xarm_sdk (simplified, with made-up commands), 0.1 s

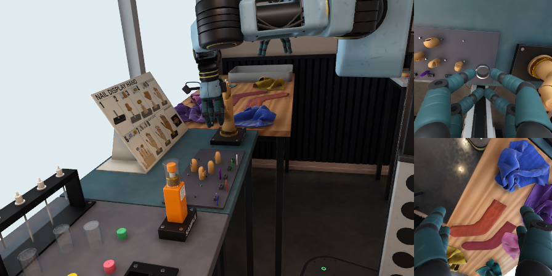R 462 -402 1118, 0 0 -100, 67 74 0, 112, tips 19 -66 131, 19 66 131, -19 66 131, -19 -66 131. L 460 161 966, -8 -3 -100, 33 -94 0, 19, tips 19 17 131, 19 -18 131, -19 -5 131, -19 8 130. Base. Camera -27 976 1275, 51 -78 -36, -85 -52 -7
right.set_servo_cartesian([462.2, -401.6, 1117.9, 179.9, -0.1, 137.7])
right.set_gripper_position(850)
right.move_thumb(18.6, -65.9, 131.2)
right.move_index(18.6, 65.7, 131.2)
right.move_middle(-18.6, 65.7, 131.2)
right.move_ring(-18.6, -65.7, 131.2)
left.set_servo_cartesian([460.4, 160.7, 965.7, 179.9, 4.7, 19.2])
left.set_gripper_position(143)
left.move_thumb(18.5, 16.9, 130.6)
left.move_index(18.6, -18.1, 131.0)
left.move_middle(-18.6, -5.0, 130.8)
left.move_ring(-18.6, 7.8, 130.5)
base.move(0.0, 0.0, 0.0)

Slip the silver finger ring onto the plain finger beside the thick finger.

right.set_servo_cartesian([462.3, -401.9, 1117.7, 179.8, -0.1, 137.7])
left.set_servo_cartesian([464.7, 138.5, 1012.4, 180.0, 4.7, -0.4])
left.set_gripper_position(33)
left.move_thumb(18.5, 13.8, 129.7)
left.move_index(18.6, -13.1, 129.3)
left.move_middle(-18.6, -0.1, 128.8)
left.move_ring(-18.6, 3.9, 128.6)
